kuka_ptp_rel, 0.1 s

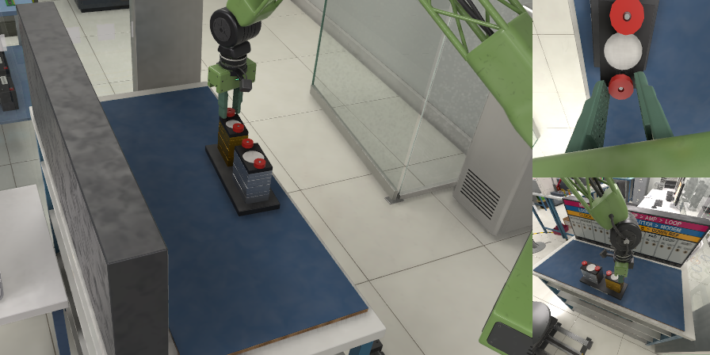R joints 6 52 94 0 34 -170, 927 -90 135, 0 0 -100, 28 96 0, 32. Torso joints 813. Base. Camera 181 993 973, 39 -68 -62, -83 -56 9

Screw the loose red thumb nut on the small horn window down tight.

GRIP(1.3)
